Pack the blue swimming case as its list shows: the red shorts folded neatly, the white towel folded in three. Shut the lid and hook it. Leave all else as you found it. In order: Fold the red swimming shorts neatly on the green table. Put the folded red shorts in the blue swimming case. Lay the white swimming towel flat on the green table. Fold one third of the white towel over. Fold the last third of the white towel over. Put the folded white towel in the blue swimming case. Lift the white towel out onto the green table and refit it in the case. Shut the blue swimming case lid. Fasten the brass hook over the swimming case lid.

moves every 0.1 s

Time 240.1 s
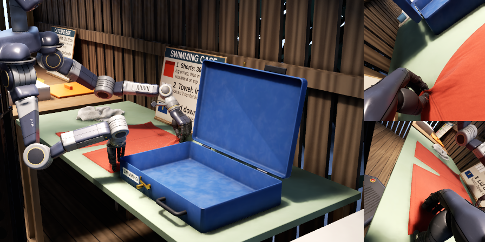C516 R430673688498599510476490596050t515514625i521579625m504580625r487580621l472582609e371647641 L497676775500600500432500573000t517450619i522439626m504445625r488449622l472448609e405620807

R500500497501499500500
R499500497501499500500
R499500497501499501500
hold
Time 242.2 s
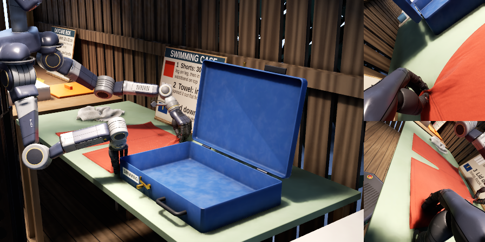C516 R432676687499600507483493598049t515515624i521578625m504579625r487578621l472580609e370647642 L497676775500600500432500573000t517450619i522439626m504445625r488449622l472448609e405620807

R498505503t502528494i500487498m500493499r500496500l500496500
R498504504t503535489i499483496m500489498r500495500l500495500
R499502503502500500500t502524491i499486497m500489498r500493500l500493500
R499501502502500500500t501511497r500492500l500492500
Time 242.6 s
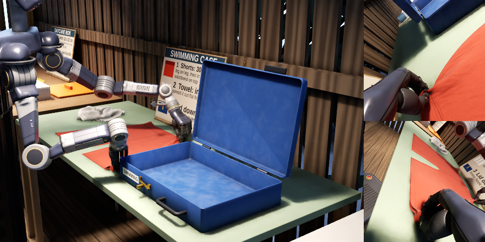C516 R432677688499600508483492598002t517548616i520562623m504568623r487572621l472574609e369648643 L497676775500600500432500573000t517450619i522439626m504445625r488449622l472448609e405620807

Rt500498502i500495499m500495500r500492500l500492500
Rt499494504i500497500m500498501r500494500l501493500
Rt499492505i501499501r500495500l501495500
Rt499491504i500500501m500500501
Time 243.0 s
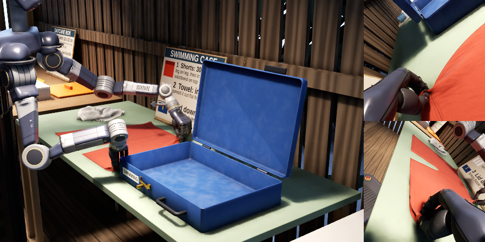C516 R432677689499600510483490598004t516543620i521560623m504564623r487563621l473564609e369648643 L497676775500600500432500573000t517450619i522439626m504445625r488449622l472448609e405620807

R499501500t499492503m500500501r500497500l500497500
Ri500501501r500497500
Rt500492503i500502501m500500501l500498500
Rt500496502i500500501m500499501
Rt501509497i500493498m500495499l500499500
Rt503523489i500485494m500491497r500499500l500499500
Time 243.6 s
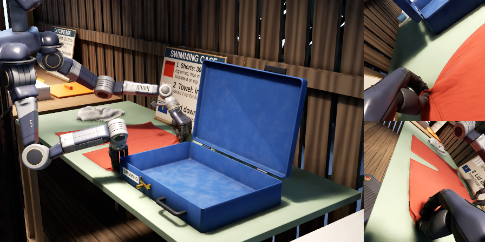C516 R432677689499600509483490598001t516543621i520558624m504562624r487559621l473561609e369648643 L497676775500600500432500573000t517450619i522439626m504445625r488449622l472448609e405620807

Rt504529484i500482492m500489496r500498500l500498500
Ri499483493
Ri499482493m501492497r500498500l500498500
Rt504525486m501491497r500498500l500498500
R499502500t504525485i499481492r500498500l500498500
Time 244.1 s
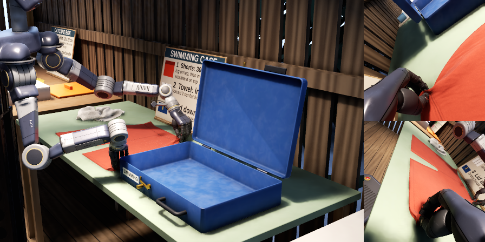C516 R432677689499600510483490598000t517546620i522558624m504559624r487557621l472559609e369648643 L497676775500600500432500573000t517450619i522439626m504445625r488449622l472448609e405620807

Rt503526485i498481492m500490496r500498500l500498500
Ri498480492r500498500l500498500
R499502500
Rt503526485m501489496r500498500l500498500
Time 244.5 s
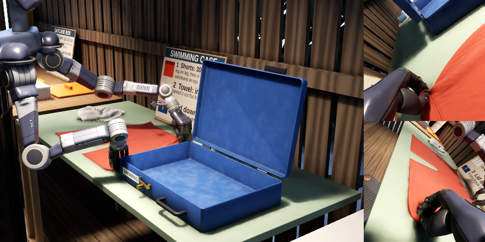C516 R432677689499600510483490598000t517549619i528554624m504559624r487554622l472556609e369648643 L497676775500600500432500573000t517450619i522439626m504445625r488449622l472448609e405620807

R498503500t503525485
Ri491485493m501488495r500498500l500498500
hold
Ri493484493m500487495
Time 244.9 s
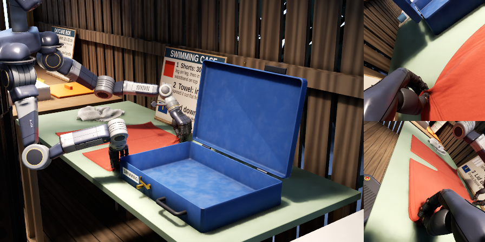C516 R432676689499600510483490598000t513552618i521553624m504560625r487552622l472554609e369648643 L497676775500600500432500573000t517450619i522439626m504445625r488449622l472448609e405620807

Ri498482492
Rt507523486
Rm502486495r500499500l500499500
R499500500 L499499500
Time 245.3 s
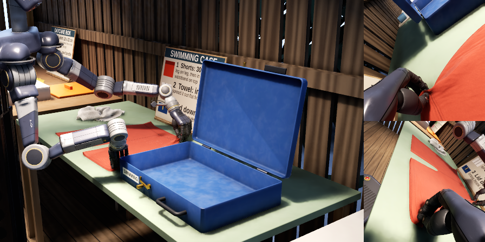C516 R431676689499600510483490598000t513552619i523547622m503560625r487552622l472554609e369648643 L497676775500600500432500573000t517450619i522439626m504445625r488449622l472448609e405620807

R499495501499499500500t507524485m502485494 L499495500
R498490502498498500500r500499500l500499500 L498491501
R497484502498498500500e509494492 L497488501
R496482502499498500500 L497487501
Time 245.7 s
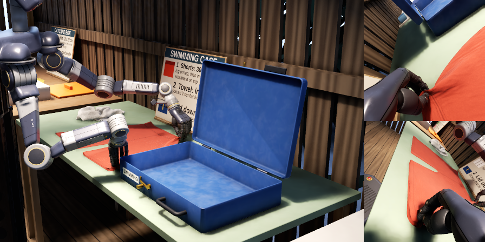C516 R431672690499600508481492598000t514554618i523546622m504559626r487551622l472553609e371647641 L497674776500600500432500573000t517450619i522439626m504445625r488449622l472448609e405619809

R497482502499498500500 L498487501
R497484503499498500500 L498489501
R498487502498498499500 L498490501
R498491502 L499493501
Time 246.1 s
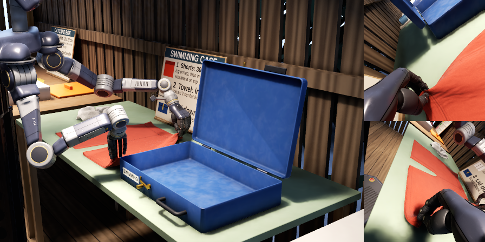C516 R430666691499600505478495597000t514554618i523546622m504559626r487550622l472552609e374645640 L496669776500600500432500573000t517450619i522439626m504445625r488449622l472448609e404618810

hold
hold
hold
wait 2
R499498500 L498499500
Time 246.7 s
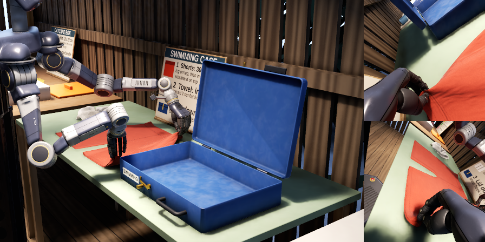C516 R430665691499600505478495597000t514554618i523546622m504559626r487550622l472552609e375645640 L496668776500600500432500573000t517450619i522439626m504445625r488449622l472448609e404618810

R497492502500499500500 L498497500
R496485504500498500500 L497495501500501500500
R495480506500498500500 L497492502e501494504
R493477507499498500500e513490491 L498491502500501500500
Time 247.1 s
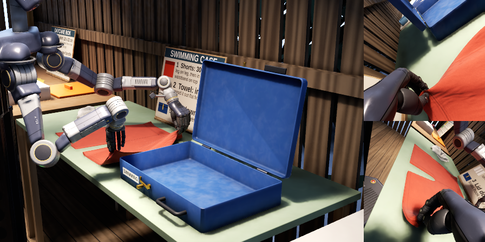C516 R429658693499600505475495597000t514554618i523546622m504559626r487550622l472552609e377643639 L495666777500600500433500574000t517450619i522439626m504445625r488449622l472448609e404617812

R492475509499498500500e516485483 L497491502500501500500
R492474510500497500500e518481481 L496491502500502500500
R491472511500497500500e520480484 L497490503
R489471513499497500500e521479486 L497490503500501500500
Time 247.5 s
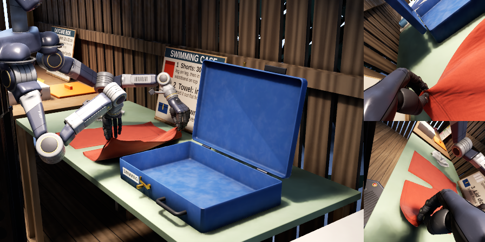C516 R425646698499600503471497596000t514554618i523546622m504559626r487550622l472552609e385636632 L494662778500600500434500575000t517450619i522439626m504445625r488449622l472448609e404616813

R488471515499497500500e522480492 L496490504500501500500
R487471516499496499500e523481498 L495489504500502500500
R486471518499496499500e525476497 L495488504
R486471519499497500500e527474499 L495488504500501500500
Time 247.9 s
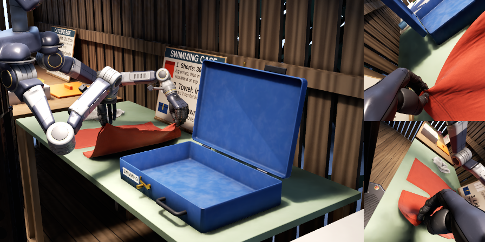C516 R420633705500600501466499594000t514554618i523546622m504559626r487550622l472552609e395626629 L493658780500600500436500577000t517450619i522439626m504445625r488449622l472448609e403615815

R485473519499497500500e525478505 L496489504500501500500
R485475520499496500500 L496490504500502500500
R484477520500496500500 L496491504500502500500
R484480521500497500500 L496493504
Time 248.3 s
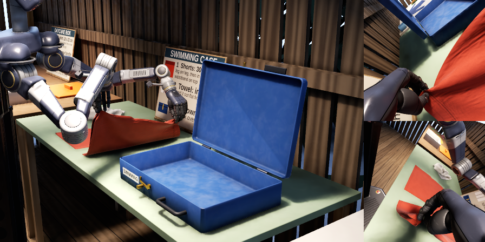C516 R413622714500600500461500592000t514554618i523546622m504559626r487550622l472552609e406617633 L492654782500600500438500578000t517450619i522439626m504445625r488449622l472448609e403613817

R484482520500497500500 L495494503500501500500
R484483520501497500500 L495494503
R485485519501497500500 L496494503500501500500
R486487517 L497495502500502500500
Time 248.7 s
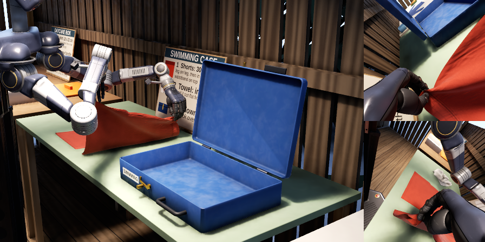C516 R408616722500600500457500590000t514554618i523546622m504559626r487550622l472552609e414612641 L490652783500600500439500579000t517450619i522439626m504445625r488449622l472448609e402613818

R488489515500498500500 L497496502
R489492513500498500500 L497497502
R493495507
hold
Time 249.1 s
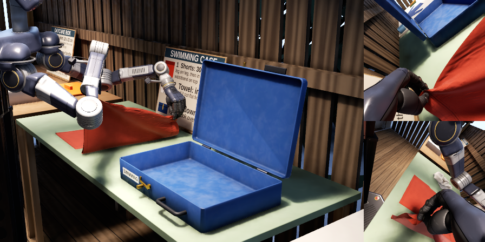C516 R403613728500600500455500589000t514554618i523546622m504559626r487550622l472552609e417608646 L490651785500600500440500580000t517450619i522439626m504445625r488449622l472448609e401613819

R499499499
hold
R499500499
hold
hold
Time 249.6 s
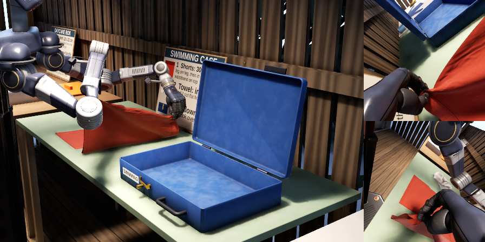C516 R404613728500600500455500589000t514554618i523546622m504559626r487550622l472552609e417608646 L490651784500600500440500580000t517450619i522439626m504445625r488449622l472448609e401613819

R498500499
hold
hold
hold
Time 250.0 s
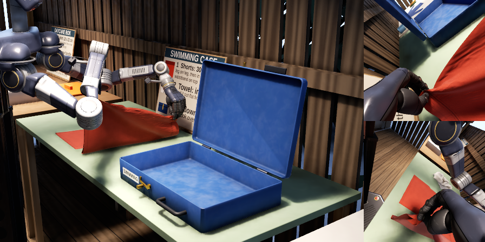C516 R403613728500600500455500589000t514554618i523546622m504559626r487550622l472552609e417609646 L490651784500600500440500580000t517450619i522439626m504445625r488449622l472448609e401613819

L499498499
hold
hold
hold
hold
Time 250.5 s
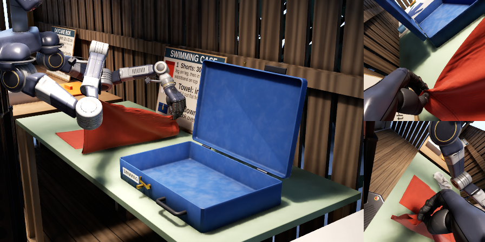C516 R403613728500600500455500589000t514554618i523546622m504559626r487550622l472552609e417609646 L490651784500600500440500580000t517450619i522439626m504445625r488449622l472448609e402612819

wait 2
B500501500
B496506500
B488516500
R497499501 B480528500
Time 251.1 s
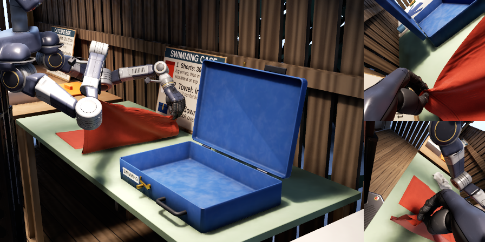C516 R402613730500600500455500589000t514554618i523546622m504559626r487550622l472552609e415609649 L488651786499600500440499580000t517450619i522439626m504445625r488449622l472448609e399613822

B474539500
B469545500
L498500503 B466548500
B466548500
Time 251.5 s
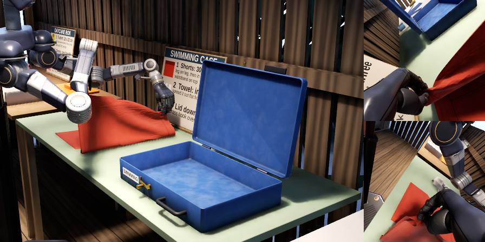C516 R388613750500600500455500589000t514554618i523546622m504559626r487550622l472552609e402609668 L474651807500600500440500580000t517450619i522439626m504445625r488449622l472448609e386613841

B469545499
B473539499
B479531500
B486520500
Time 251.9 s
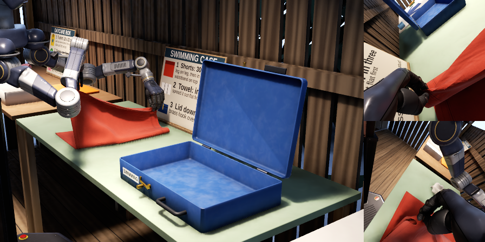C516 R376613768500600500455501589000t514554618i523546622m504559626r487550622l472552609e389609685 L462651824500600500440500580000t517450619i522439626m504445625r488449622l472448609e374613858

B494508500
hold
hold
hold
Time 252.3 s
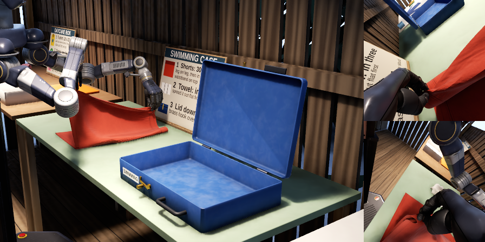C516 R375613769500600500455500589000t514554618i523546622m504559626r487550622l472552609e388609687 L461651825500600500440500580000t517450619i522439626m504445625r488449622l472448609e373612860

hold
hold
hold
hold
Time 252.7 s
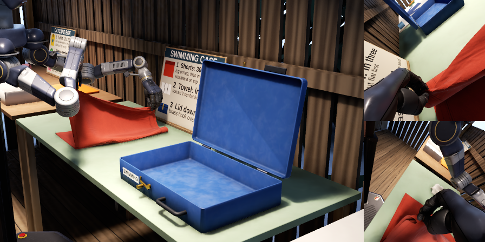C516 R374613770500600500455500589000t514554618i523546622m504559626r487550622l472552609e388609688 L461651826500600500440500580000t517450619i522439626m504445625r488449622l472448609e373613861

hold
hold
hold
hold
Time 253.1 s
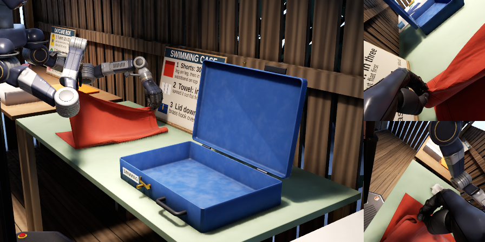C516 R375613769500600500455500589000t514554618i523546622m504559626r487550622l472552609e388609688 L461651826500600500440500580000t517450619i522439626m504445625r488449622l472448609e373613860

hold
hold
hold
hold
hold
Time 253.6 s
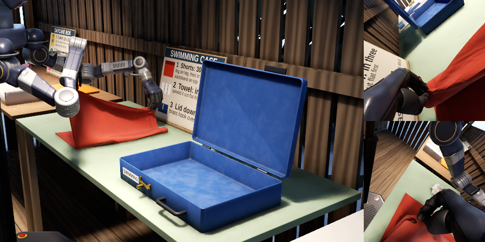C516 R375613770500600500455500589000t514554618i523546622m504559626r487550622l472552609e388609688 L461651826500600500440500580000t517450619i522439626m504445625r488449622l472448609e373613860

R494503506499499499500 L497501502499500499500
R490506513498499498500 L496502504497501498500
R487508517498498498500 L495503506496501497500
R486510518497498498500 L495504507496501496500
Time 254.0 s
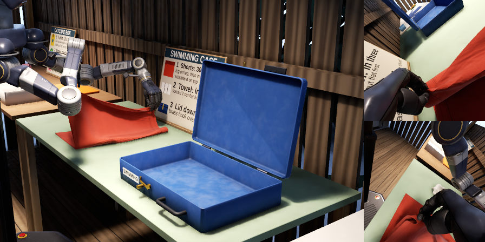C516 R371615774502600497454503589000t514554618i523546622m504559626r487550622l472552609e390608692 L460652827502600496441504580000t517450619i522439626m504445625r488449622l472448609e370615861

R486512520497498498500 L495505508496502496500
R485514521497498498500 L494506507495502496500
R485517521496498498500 L494506507494501496500
R485518522496498497500 L495506508494500496500
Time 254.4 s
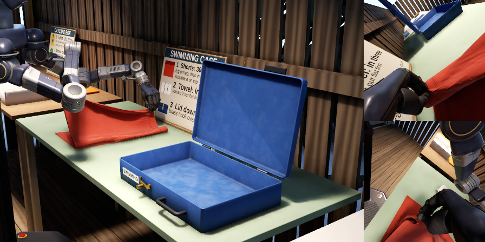C516 R366622784505600492451510587000t514555618i523546622m504559626r487550622l472552609e392607702 L458655831508599488443514581000t517450619i522439626m504445625r488449622l472448609e366620862

R484520522496498497500 L495506508495500496500
R484523522496498497500e502499522 L495507507494500496500
R485525521497497497500 L495507506494500496500
R486526520497498497500 L495507507494500496500
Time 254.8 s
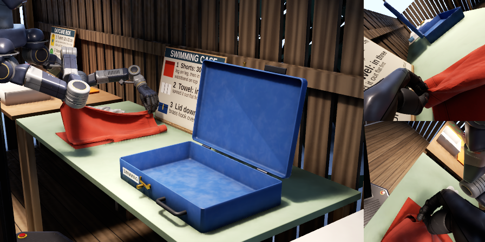C516 R359632794510598485449518584000t514555618i523546622m504559626r487550622l472552609e392607714 L456658834515597480444525579000t517450619i522439626m504445625r488449622l472448609e361624862

R487528518496498498500 L495507506494500496500
R488528517496498498500 L495508506495500496500
R489528515496498497500 L496508506495500496500
R490528513497498497500 L496507505495500496500
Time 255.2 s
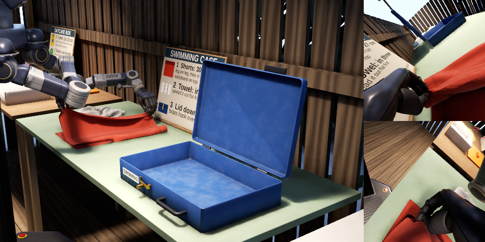C516 R354645801514597479447526581000t514555618i523546622m504559626r487550622l472552609e390609724 L455662837521594471446535576000t517450619i522439626m504445625r488449622l472448609e358628860

R492528511497499498500 L496507503495500497500
R493527509497499498500e495504512 L496506503496500497500
R494525507497499498500 L497506502496500497500
R495523506498499498500 L497506502496500498500
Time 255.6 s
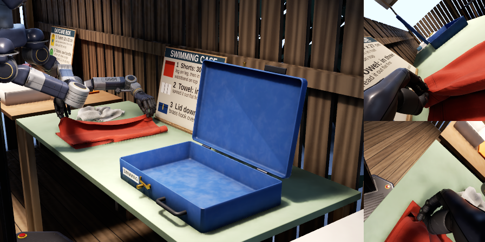C516 R352657806518595474446531578000t514555618i523546622m504559626r487550622l472552609e387611730 L454665839525590465448543574000t517450619i522439626m504445625r488449622l472448609e356630859

R496521505498499499500 L497505502497501498500
R497517504499499499500 L497504501498500498500
R497510502 L498502500499500499500
hold
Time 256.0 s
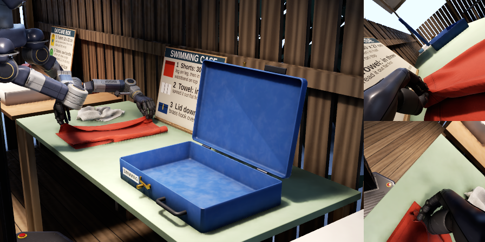C516 R351665808520594472446534577000t514555618i523546622m504559626r487550622l472552609e385614732 L453667839527588462449547572000t517450619i522439626m504445625r488449622l472448609e356631858

hold
hold
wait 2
R499498499
hold
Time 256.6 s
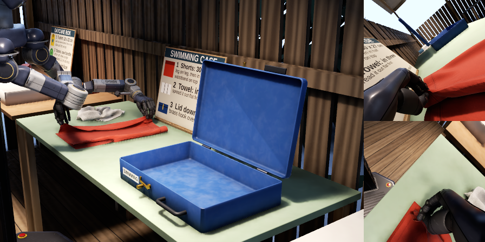C516 R351664808520594473446534577000t514555618i523546622m504559626r487550622l472552609e385614732 L453667839527588462449547572000t517450619i522439626m504445625r488449622l472448609e356631858

hold
hold
R503494493 L500496497501500501500
R507487487502501501500 L502494494503500502500
R510483483503501502500 L503493492504500502500
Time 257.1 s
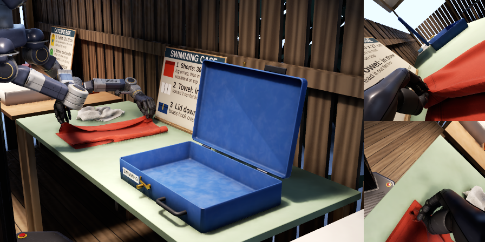C516 R352662806519594473446533577000t514555618i523546622m504559626r487550622l472552609e387614729 L454666839526589463449546573000t517450619i522439626m504445625r488449622l472448609e357631858

R511482480503501502500 L503492492504500502500
R512479479503501502500e508495474 L503490492504500502500
R513476478503502502500 L503490492504500503500
R513474476503502501500 L503490492504500503500e505491505
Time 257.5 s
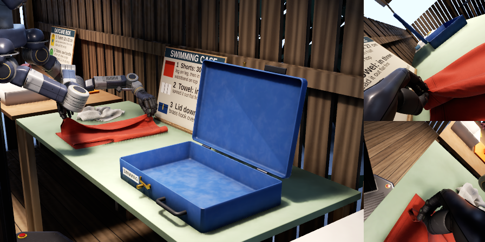C516 R358653797515596478447527580000t514555618i523546622m504559626r487550622l472552609e390612717 L456663835522593469447538576000t517450619i522439626m504445625r488449622l472448609e358629859

R514473475503501502500 L503490491504500503500
R514472475503501502500 L502489491504500503500
R514470475503501502500 L503489491505500503500
R514469475503501502500 L503489491505500503500
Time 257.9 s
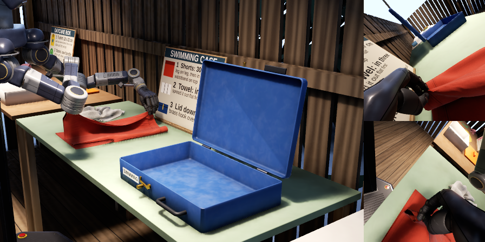C516 R364642788513598483447521582000t514555618i523546622m504559626r487550622l472552609e391610705 L457659833518595474446531578000t517450619i522439626m504445625r488449622l472448609e361625861

R514468475502501502500 L502490491504500503500
R514468474502501502500e501488477 L502490492504500502500
R514470475503501502500e499490476 L502490492504500502500
R514472475503501501500e498491478 L502490492503500502500
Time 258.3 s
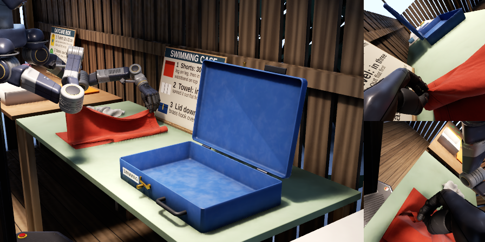C516 R371626776509599488448515584000t514555618i523546622m504559626r487550622l472552609e391607694 L459655829513597481444523580000t517450619i522439626m504445625r488449622l472448609e364622861

R514474474502501501500 L502490492503500502500
R514477474501502502500 L502491493
R514480475501502502500 L502492493502500501500
R514482477502502501500 L502493493
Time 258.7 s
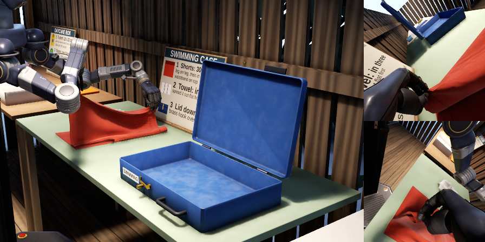C516 R378616765506599491450511586000t514555618i523546622m504559626r487550622l472552609e389604685 L460651826511598485444519580000t517450619i522439626m504445625r488449622l472448609e367619861

R513484479 L502493494
R511486481501501501500e496488482 L501494495501500500500
R509489484501501501500e495485479 L501495496
R504494490e497488488 L500497497
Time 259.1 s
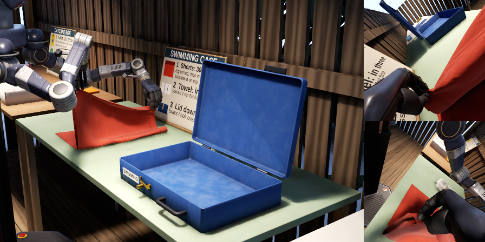C516 R384610757505600493451508587000t514555618i523546622m504559626r487550622l472552609e387600677 L461649824510598486444517581000t517450619i522439626m504445625r488449622l472448609e369618861

hold
R499499500
hold
hold
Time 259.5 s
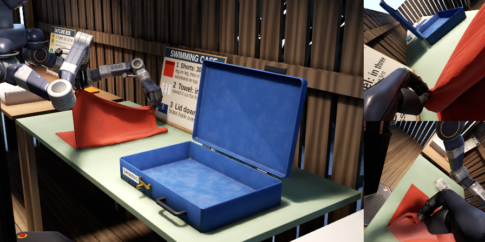C516 R384610756505600493451509587000t514555618i523546622m504559626r487550622l472552609e387599676 L461649824510598486444518581000t517450619i522439626m504445625r488449622l472448609e369618861

hold
hold
hold
hold
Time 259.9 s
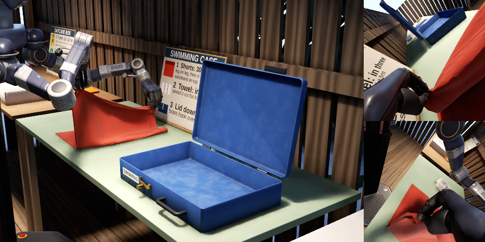C516 R384610756505600493451509587000t514555618i523546622m504559626r487550622l472552609e387599676 L461649824510598486444518581000t517450619i522439626m504445625r488449622l472448609e369618861

hold
hold
hold
hold
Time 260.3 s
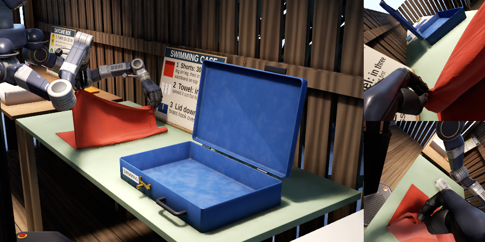C516 R384610756505600493451509587000t514555618i523546622m504559626r487550622l472552609e387599676 L461649824510598486444518581000t517450619i522439626m504445625r488449622l472448609e369618861

hold
hold
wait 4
R495504505499500499500 L498500501499500500500
R491509512499499499500 L497502503
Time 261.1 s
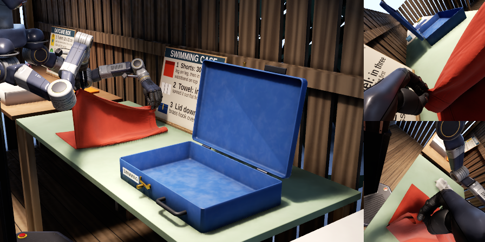C516 R384611757505600492452509587000t514555618i523546622m504559626r487550622l472552609e387599677 L461649824510598485444518581000t517450619i522439626m504445625r488449622l472448609e369618861

R488512516498499499500 L496504504498500499500
R487514517498499498500 L496504505498500498500
R486517518498499498500 L496505505498500498500
R486519519498499498500 L496506505497500498500
